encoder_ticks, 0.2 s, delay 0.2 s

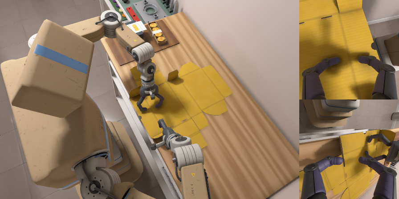R joints 105 58 -101 131 -54 10 85, 324 -176 71, 7 53 -84, 11 84 54, 36, tips 0 -22 124, 0 30 130. L joints 88 11 -93 92 -58 7 160, 353 -32 4, -10 -49 -86, -98 21 0, 43, tips 0 29 131, 0 -30 131. Torso joints 444. Base. Camera 103 -357 936, 26 36 -90, 88 -48 6
3244,2708,904,3540,1438,2158,3009,36,0,-22,124,0,30,130,3052,2178,986,3100,1392,2125,3867,43,0,29,131,0,-30,131,444,0,0,2048

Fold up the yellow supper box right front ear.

3145,2680,893,3536,1602,2079,2984,39,0,-26,131,0,30,130,3045,2171,978,3091,1395,2121,3859,47,0,31,133,0,-33,135,442,0,0,2048
